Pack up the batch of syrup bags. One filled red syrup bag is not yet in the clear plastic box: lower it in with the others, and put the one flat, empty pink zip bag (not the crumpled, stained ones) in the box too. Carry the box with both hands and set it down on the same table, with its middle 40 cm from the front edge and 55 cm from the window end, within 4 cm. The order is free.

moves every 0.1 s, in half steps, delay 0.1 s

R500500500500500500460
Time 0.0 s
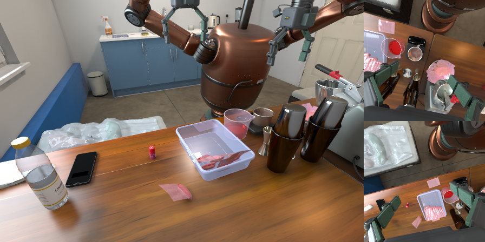C532 R502528449500600500595500532138e446500504 L597546427500600500595500532138e675495469

R502504500500504500460
R506512497500508500460
R509526494500518500460
R514542489500530500460
R520556486500540500460
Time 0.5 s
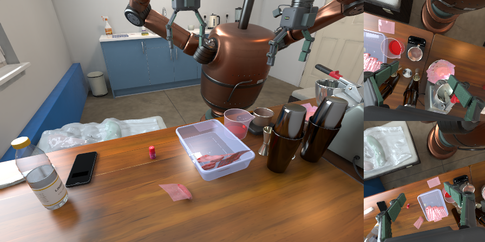C532 R503531448500600500597500526109e446500504 L597547427500600500595500532138e675495469

R521564484500544500460 L500498502
R523566483500546500460
R523566481498546500460e502498491
R523566483498546498460e499504482
R523566481498546498465
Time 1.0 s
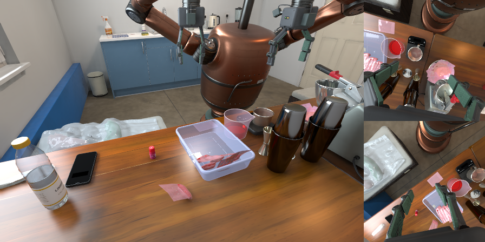C532 R507545444499600500600501492064e448497505 L597546427500600500595500532138e675495469

R523566481500546498500
R523566483500546498500
R523566483500546500500
R523566481498546500500
R523566483498546500500
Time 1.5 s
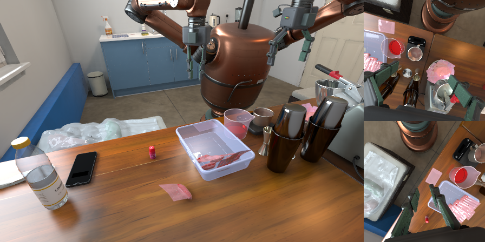C532 R512560440499600501591501458033e448497499 L597546427500600500595500532138e675495469

R525566481498546498500
R525566483500546498500
R523566481500546498500
R523566483500546498500
R523566483498546498500e503516451
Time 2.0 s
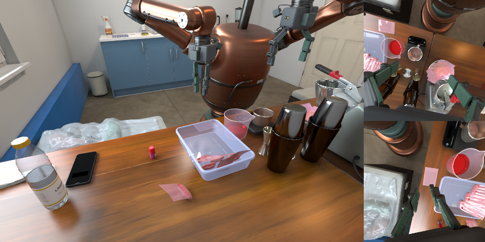C532 R517575436500600501571501429033e450497490 L597546427500600500595500532138e675495469

R523568483498544500500e501526443
R521568484498542500500e496540438
R520574486500536500500e490552437
R514578489498528498500e487566441
R509584494498516498500e484574448
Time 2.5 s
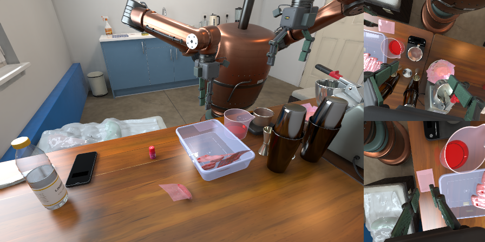C532 R522590432499600501545501411033e449504476 L597546427500600500595500532138e675495469

R506586497e485580454
R502578500500502500500
R502558500
R500534500
R500514502
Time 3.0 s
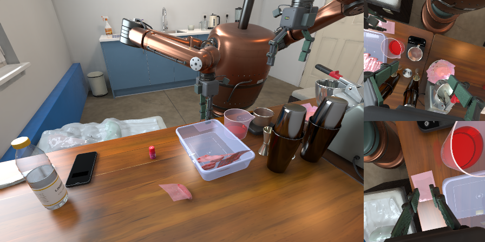C532 R523607431500600500540500408033e446520467 L597546427500600500595500532138e675495469

R500504502
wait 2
R500500500
R500504500
R500508500
R500512500
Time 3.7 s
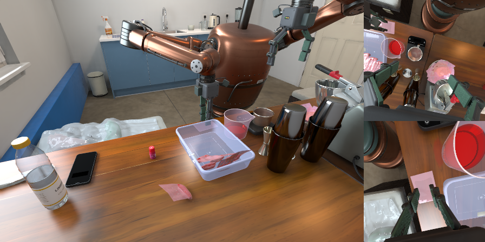C532 R523608432500600500540500408033e446522466 L597546427500600500595500532138e675495469

R500514502
R500514502
R500512502
R500512500
R500512500
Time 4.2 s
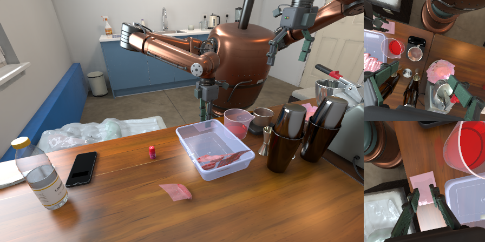C532 R523612432500600500540500409033e445524465 L597546427500600500595500532138e675495469

R500500500
hold
hold
hold
hold
hold
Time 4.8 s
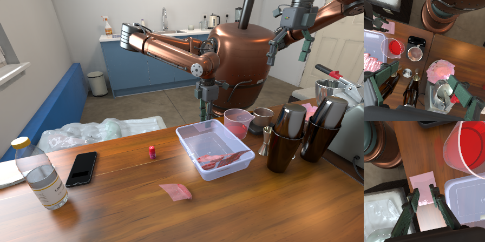C532 R523612431500600500540500408033e445524465 L597546427500600500595500532138e675495469

R500502502500500500467
R500504502
hold
hold
hold
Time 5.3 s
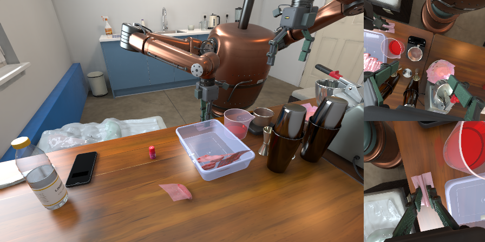C532 R523612432500600500540500409014e445524465 L597546427500600500595500532138e675495469

hold
R500500500
hold
hold
R500484500
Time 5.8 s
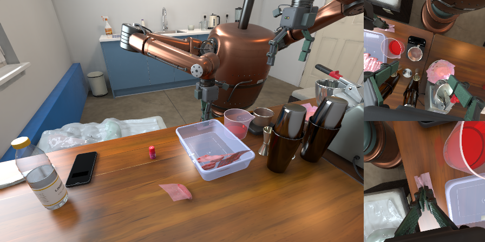C532 R523612431500600500540500408001e445524464 L597546427500600500595500532138e675495469

R500464500
R500432500
R499408496
R495404476
R491420453500502500500
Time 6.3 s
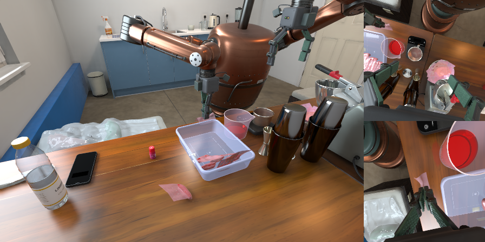C532 R522600431500600500540500408001e446517468 L597546427500600500595500532138e675495469

R484450419500504500500
R480478396500506500500
R480498384
R480512388500504502500
R485530411498504502500
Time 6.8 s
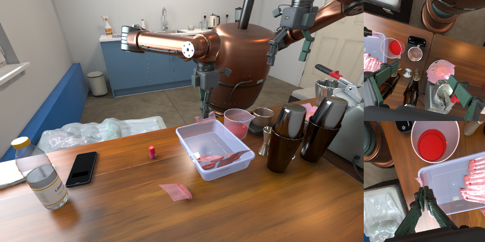C532 R519592414501600500538500407001e446526462 L597546427500600500595500532138e675495469

R490552439
R494570469
R499578486
R499568496
R500550500500500500524
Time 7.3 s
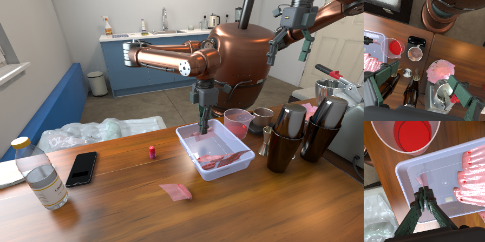C532 R517602401500600500536500407001e448539454 L597546427500600500595500532138e675495469

R500524500
R500510502
hold
hold
hold
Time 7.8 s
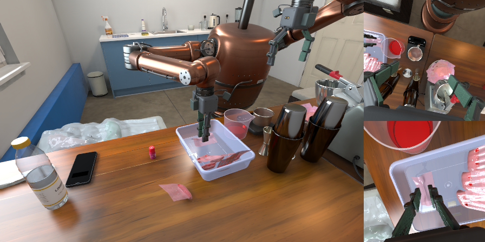C532 R517609401500600500536500407026e448542454 L597546427500600500595500532138e675495469

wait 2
R500484500
R500464500
R500430500
R500408498500502498523
R494406489501508496500
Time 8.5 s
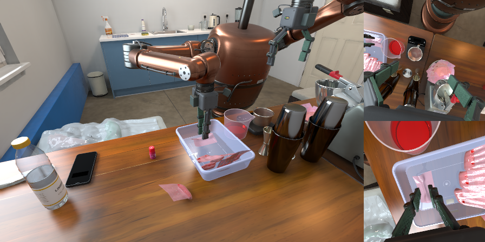C532 R517604401500600500536500407026e448540454 L597546427500600500595500532138e675495469

R485422476502516491500
R474450460506524487500
R465472446509532482500
R460488441510538480500
R459496437510540480500
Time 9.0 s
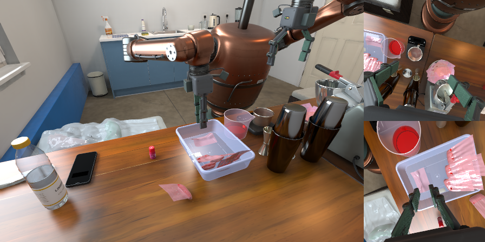C532 R513589395507600502524500403034e448535455 L597546427500600500595500532138e675495469

R459496437508540480500
R461496434508540480500
R461496434506540480500
R461496434508540480500
R459496435506540480500
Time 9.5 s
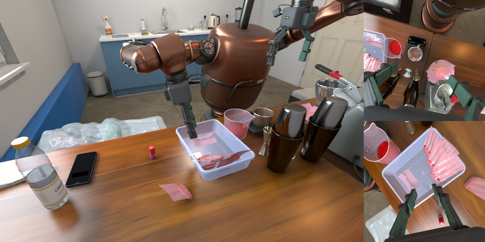C532 R504588381525597505494507400049e449539453 L597546427500600500595500532138e675495469

R461494436508542480500
R461494434508542480500
R461494434508540480500
R459496435506540480500
R459496435506540480500
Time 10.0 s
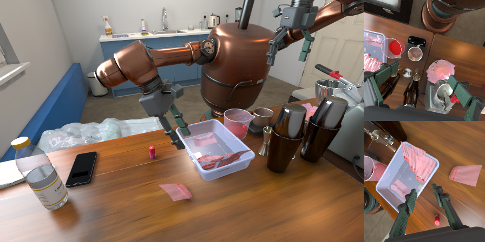C532 R495587366541591502466517407049e451545448 L597546427500600500595500532138e675495469

R461494434506542480500
R461494434508540480500
R461494434508540480500
R461494434508540480500
R460494432506542480500
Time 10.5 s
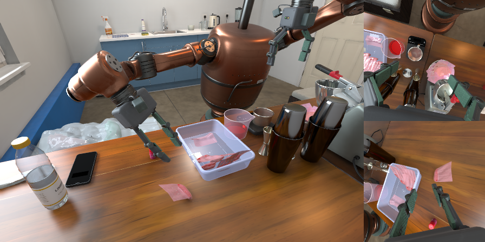C532 R486586352555583493444531423049e458550441 L597546427500600500595500532138e675495469

R461498434506540480500
R468510441507536482500
R478524451506528487500
R492532467503518493500
R499532482502510498500
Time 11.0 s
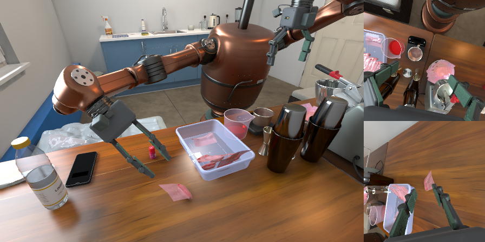C532 R479587339564575482431545443049e469550431 L597546427500600500595500532138e675495469

R502522491
hold
hold
hold
hold
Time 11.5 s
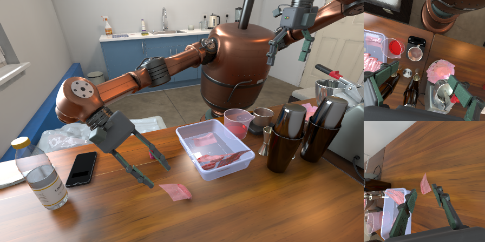C532 R479592336564574480429546446049e471552429 L597546427500600500595500532138e675495469

hold
hold
R500498502
hold
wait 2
R504504499500498500500
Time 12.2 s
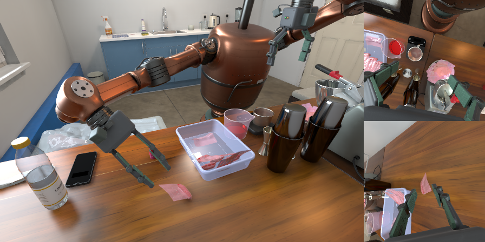C532 R479592336563575480429546446049e471552429 L597546427500600500595500532138e675495469

R509512496500496500500
R513518495500494500500
R515520495498494500500
R516520497500494500500
R516522499500494500500e538504474
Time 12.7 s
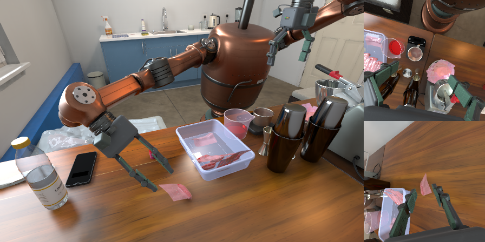C532 R480594335564574481431546444049e475552426 L597546427500600500595500532138e675495469

R515520495500494500500e548508472
R517522493498496502500e533520479
R518526490498496502500e521526492
R519526492e495520505
R516522497e478512512
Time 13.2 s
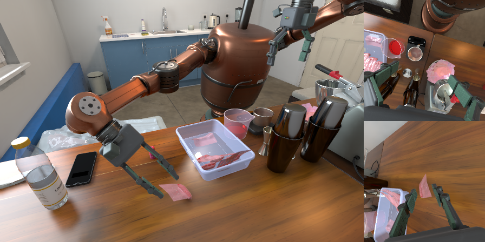C532 R484600334564575484433545441049e482555422 L597546427500600500595500532138e675495469

R510512498e476504515
hold
hold
hold
hold
R500498502500500500460
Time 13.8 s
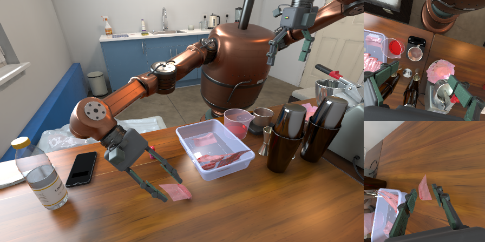C532 R486602334565575484433545441049e479556424 L597546427500600500595500532138e675495469

R500498502500500500460
R500498502500500500460
R500500500500500500460
R500500500500500500463
hold
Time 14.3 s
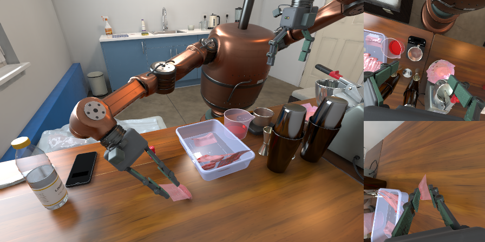C532 R486602334564575484433545441028e478556424 L597546427500600500595500532138e675495469

hold
hold
hold
hold
hold
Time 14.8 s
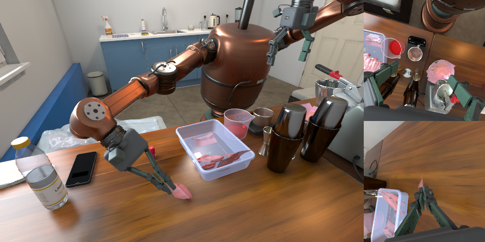C532 R486602334565575484433545441002e479556424 L597546427500600500595500532138e675495469

hold
hold
hold
hold
hold
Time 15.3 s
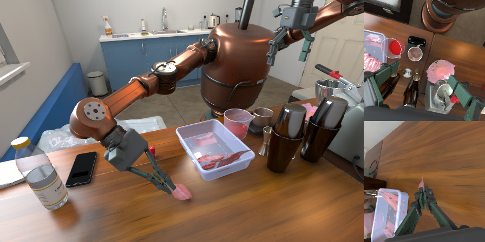C532 R486602334565575484433545441001e479556424 L597546427500600500595500532138e675495469

hold
hold
hold
hold
hold
hold
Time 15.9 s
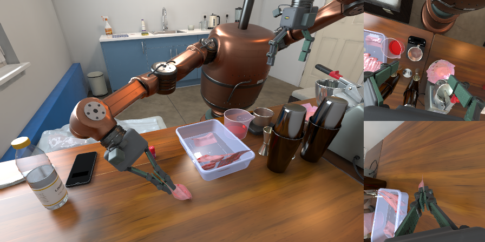C532 R486602334565575484433545441001e479556424 L597546427500600500595500532138e675495469

hold
hold
hold
hold
hold
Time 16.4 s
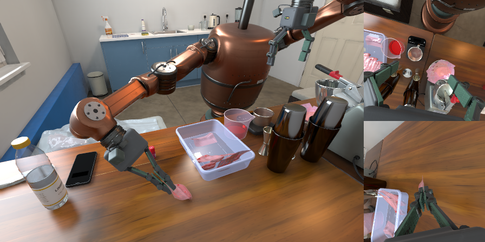C532 R486602334565575484433545441001e479556424 L597546427500600500595500532138e675495469

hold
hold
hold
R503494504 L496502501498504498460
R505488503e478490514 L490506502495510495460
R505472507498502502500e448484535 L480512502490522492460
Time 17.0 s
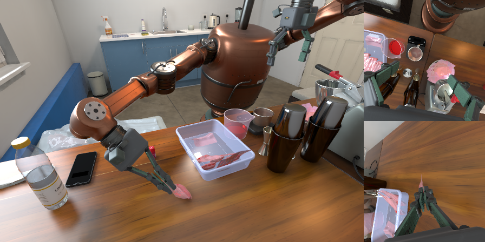C532 R486602334564575485433545441001e479556424 L596547427500600500595500531134e674495469

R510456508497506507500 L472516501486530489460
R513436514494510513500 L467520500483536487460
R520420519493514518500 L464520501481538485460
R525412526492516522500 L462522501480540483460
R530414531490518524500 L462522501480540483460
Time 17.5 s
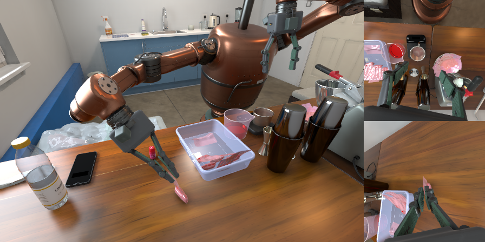C532 R489591336556580478426537444006e464549435 L590550427508599487599493508090e669495467

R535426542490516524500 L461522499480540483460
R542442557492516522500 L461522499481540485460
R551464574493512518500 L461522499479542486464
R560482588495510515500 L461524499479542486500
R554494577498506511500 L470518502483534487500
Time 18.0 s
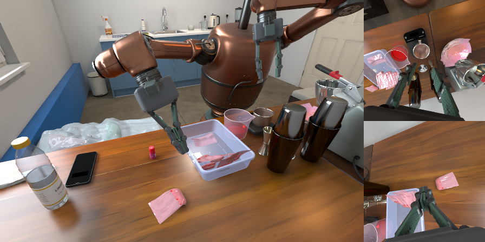C532 R498578347538586467414520452000e451532451 L581556427514594469596479479045e661495464

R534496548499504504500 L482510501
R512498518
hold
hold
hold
